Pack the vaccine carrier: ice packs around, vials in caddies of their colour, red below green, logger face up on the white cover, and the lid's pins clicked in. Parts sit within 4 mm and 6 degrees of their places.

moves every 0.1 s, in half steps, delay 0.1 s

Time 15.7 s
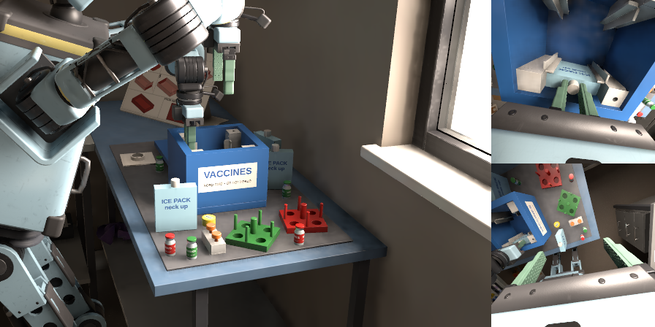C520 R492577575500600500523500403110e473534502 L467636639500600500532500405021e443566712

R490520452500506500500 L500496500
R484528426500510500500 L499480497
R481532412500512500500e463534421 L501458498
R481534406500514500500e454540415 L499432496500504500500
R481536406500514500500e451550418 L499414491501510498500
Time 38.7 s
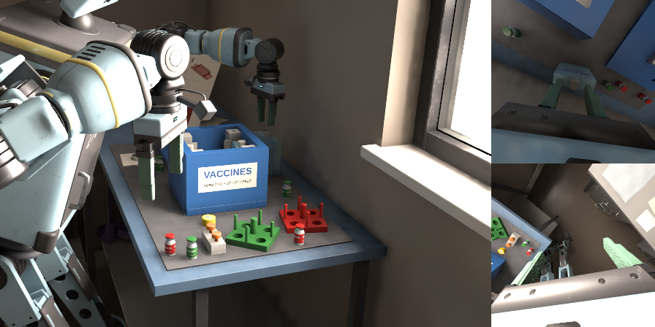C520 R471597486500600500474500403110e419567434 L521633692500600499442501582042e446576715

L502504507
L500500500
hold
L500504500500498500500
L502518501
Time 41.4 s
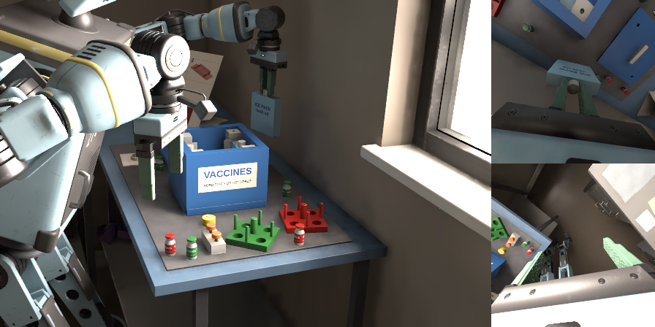C520 R471597486500600500474500403110e419566434 L519606692500600500433500574021e447568714

L458444468500464500500
L457462467500462500500
L457474467498462499500
L455486467498462499500
L455492467500462500500
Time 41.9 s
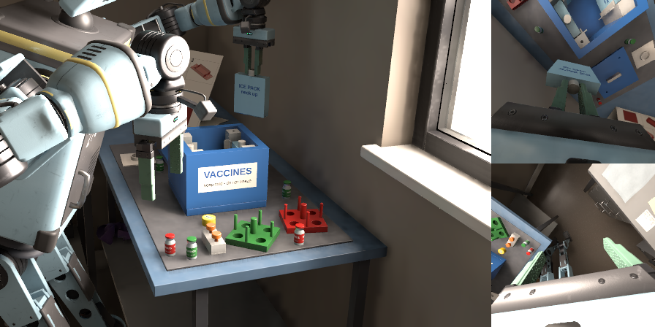C520 R471597486500600500474500403110e419566434 L507592683500600500412500548021e442564716

L457496467500462500500
L457500467500462500500
L457502467499462502500
L457502467499462502500e482494508
L457502467500462500500
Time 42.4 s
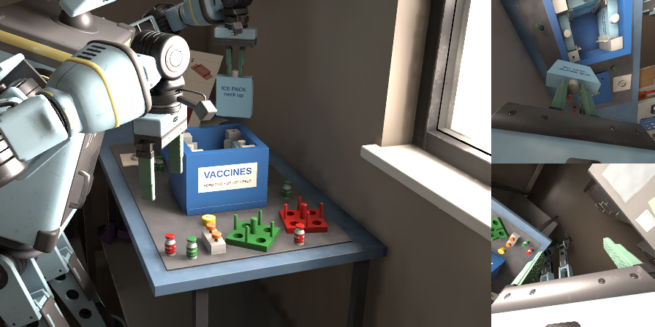C520 R471597486500600500474500403110e419566434 L495592674500600500401500513021e438565718

L455502467500462500500
L455504467500462500500
L458506470500464500500
L465510474500470500500
L473512480499476502500
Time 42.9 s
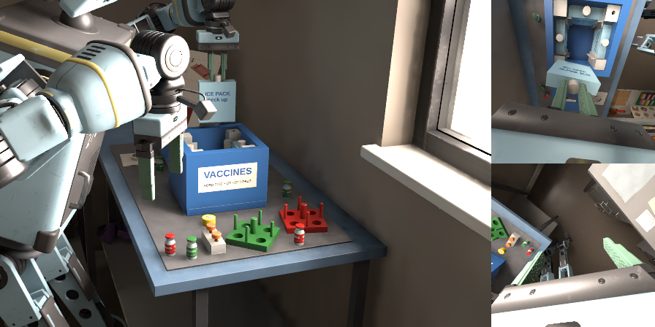C520 R471597486500600500474500403110e419566434 L483594665500600500402500478021e434564720

L487508489499486502500
L497502497
hold
hold
L499510502
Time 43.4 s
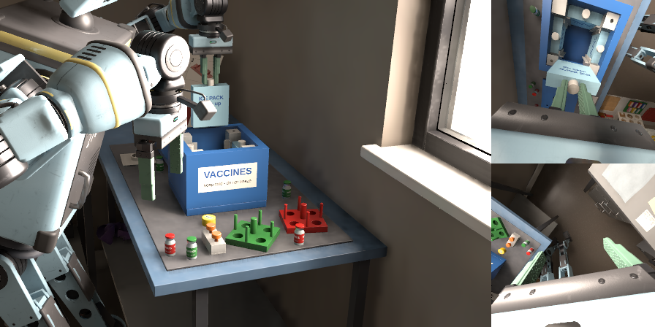C520 R471597486500600500474500403110e419566434 L479596663500600500406500467021e433565720

L497526503500502500500
L497550503
L499568502
L500580500
L498582499
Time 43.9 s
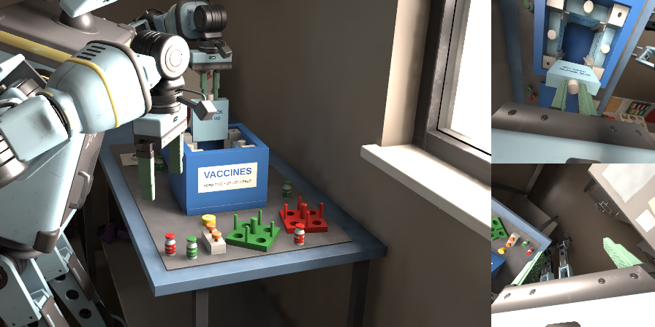C520 R471597486500600500474500403110e419566434 L479609663500600500405500468021e431569721

L498582499
L500580500
L498574499
L498564499e500508500
L500544500
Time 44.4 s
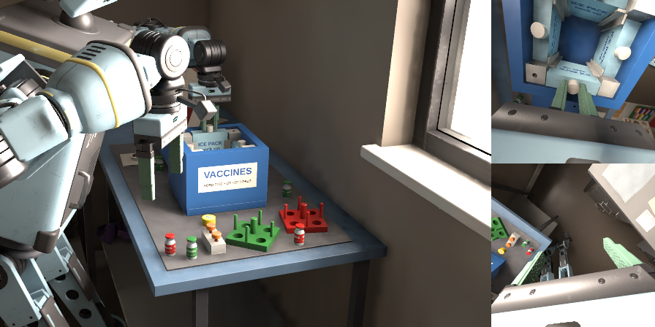C520 R471597486500600500474500403110e419566434 L479631663500600500405500467021e429575722

L500524500
L500510500
hold
hold
L498500499500500500515
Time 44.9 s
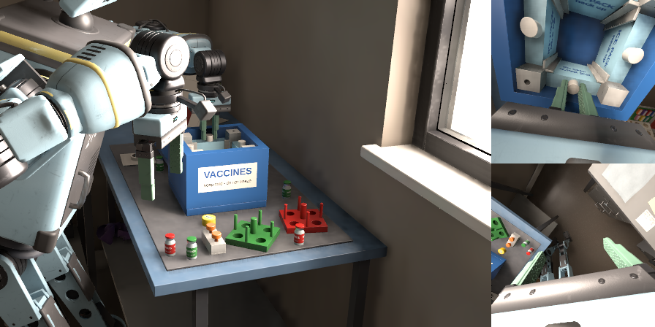C520 R471597486500600500474500403110e419566434 L479636663500600500405500467021e429576722

hold
hold
hold
L500498500
L502480501
L502456501
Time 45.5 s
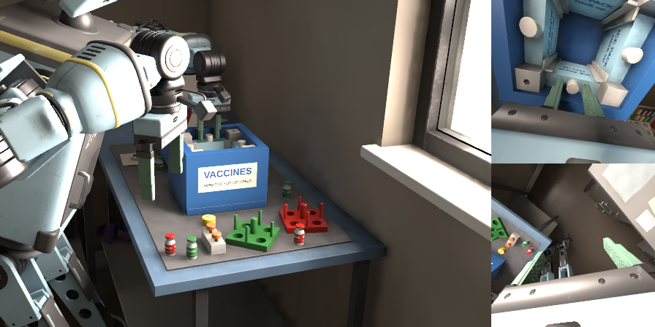C520 R471597486500600500474500403110e419566434 L479636663500600500405500467036e429576722

L501430504500498500500
L501414515500494500500
L504414537500486500500
L505426561500478500500
L508458584500470500500
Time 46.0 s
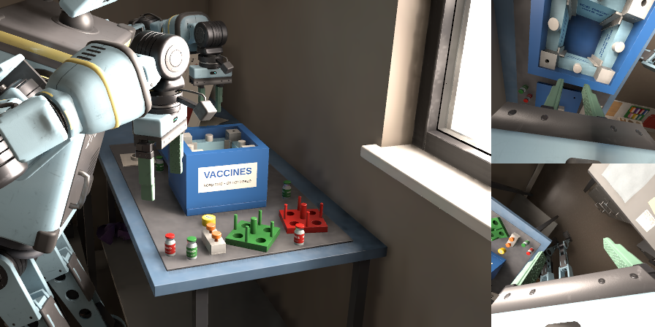C520 R471597486500600500474500403110e419566434 L480615669500600500408500460036e426572723

L510492597500466500503
L508520601502464501500
L509538599502464501500
L510548597500466500500
L510552597500466500500
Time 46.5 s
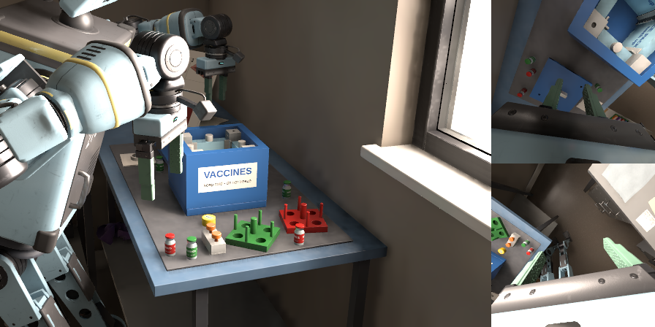C520 R471597486500600500474500403110e419566434 L482618695500600500426500433039e413575725

L508552594502466501500
L508552594502466501500
L509552593501466498500
L509554593501466498500
L508552594502466501500
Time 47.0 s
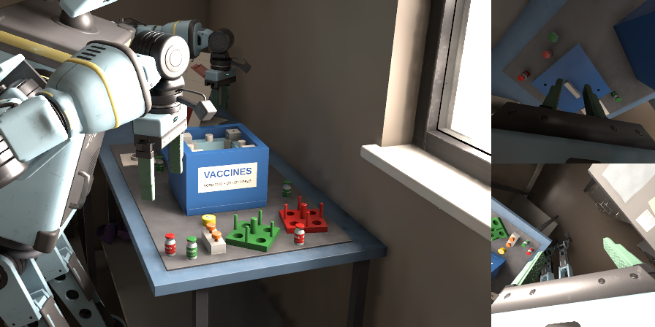C520 R471597486500600500474500403110e419566434 L484632722500600499452499413039e407576726

L510552595502466501503
L511554593500466500500
L511554593501466498500
L512552591503466499500
L510550589502468501500e555506494
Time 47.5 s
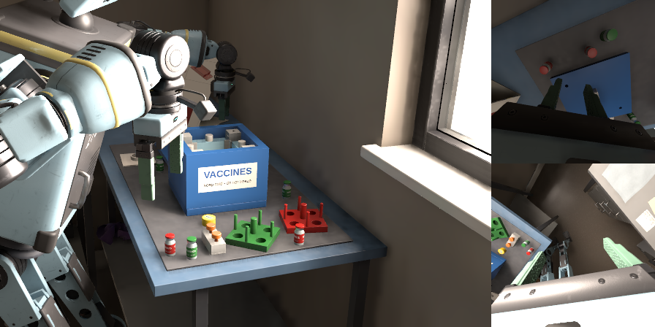C520 R471597486500600500474500403110e419566434 L487647748500600499483499402042e413578725

L511542576500472500500
L511528559501478498500
L504518531
L504506508503498499500
L503500499
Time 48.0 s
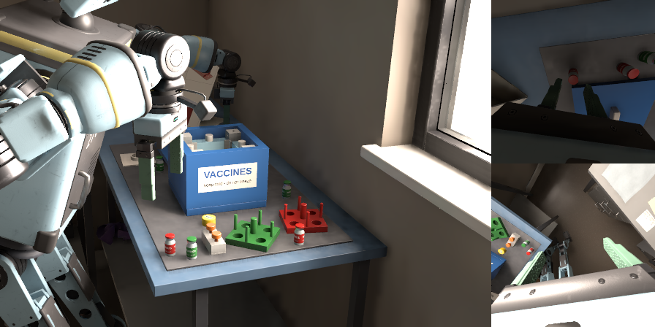C520 R471597486500600500474500403110e419567434 L488655764500600499502499400042e426580723

hold
hold
L503510499
L504520499
L504532499
